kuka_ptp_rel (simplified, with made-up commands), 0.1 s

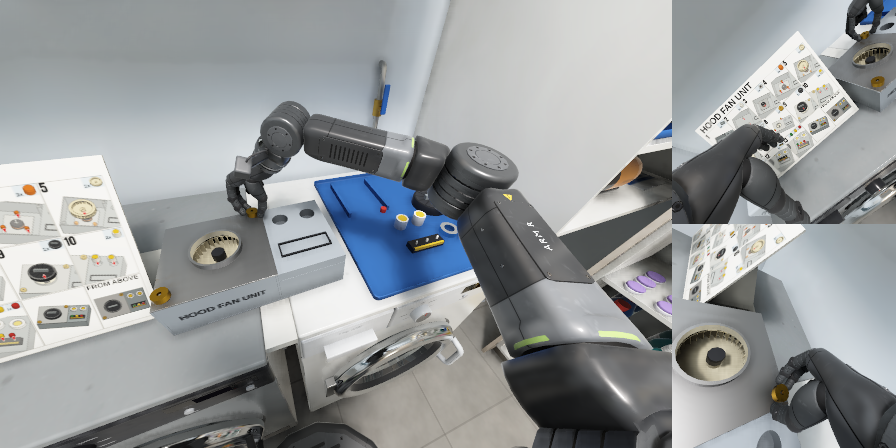R joints 105 24 -86 82 89 -61 11, 582 1 110, 0 0 -100, 65 76 0, 25, tips 15 27 124, 24 68 125, 6 66 125, -10 42 58, -22 41 52. L joints 124 100 -75 124 97 -92 20, 332 422 204, 0 0 -100, -100 9 0, 96, tips 15 12 123, 21 -106 124, 4 -106 125, -13 -107 122, -28 -104 102. Torso joints 202. Base. Head -20 35. Camera 143 -28 443, 68 -28 -67, -34 -94 5

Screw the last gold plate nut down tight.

R: PTP_REL {A1 -1.57, A2 -1.99, A3 2.90, A4 -5.56, A5 5.31, A6 -4.31, A7 -14.15}
R: SET_ring({ring_x 0.0, ring_y -1.0, ring_z 0.9})
R: SET_little({little_x 0.8, little_y -0.2, little_z 1.0})
